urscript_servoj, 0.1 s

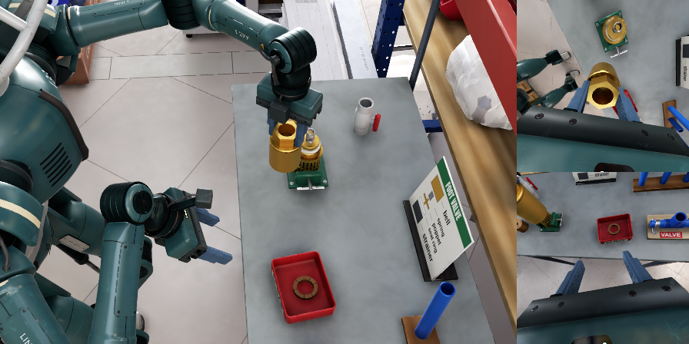R joints 60 55 -45 143 -120 98 58, 400 -175 202, 60 15 -79, 25 -97 0, 70. L joints 99 9 -82 63 -86 103 111, 537 33 230, -1 1 -100, 83 -55 -1, 46. Torso joints 405. Camera 432 -702 1071, 4 61 -79, 100 -6 1
servoj([1.0464, 0.9521, -0.7880, 2.4988, -2.0983, 1.7027, 1.0100]) # right
rq_move(93) # right
servoj([1.7303, 0.1610, -1.4275, 1.1040, -1.5073, 1.8055, 1.9448]) # left
rq_move(149) # left
set_torso([0.405])

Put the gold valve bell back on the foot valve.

servoj([1.0464, 0.9529, -0.7875, 2.4997, -2.0977, 1.7027, 1.0104]) # right
servoj([1.7427, 0.1809, -1.4351, 1.0199, -1.5135, 1.8147, 2.0589]) # left
rq_move(174) # left
